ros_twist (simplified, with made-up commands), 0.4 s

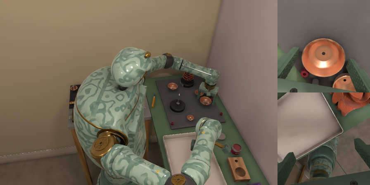R 395 -116 263, 0 0 -100, 0 -100 0, 110. L 473 478 41, 0 0 -100, -94 34 0, 90. Base. Camera 247 -686 1168, -14 71 -69, 98 19 0

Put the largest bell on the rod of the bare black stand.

right_twist: {linear: {x: 0.000, y: 0.000, z: 0.000}, angular: {x: 0.00, y: 0.00, z: 0.00}}
right_gripper: {position: 0.110}
left_twist: {linear: {x: 0.001, y: -0.001, z: -0.002}, angular: {x: 0.00, y: 0.00, z: 0.00}}
left_gripper: {position: 0.069}
cmd_vel: {linear: {x: 0.000, y: 0.000}, angular: {z: 0.000}}
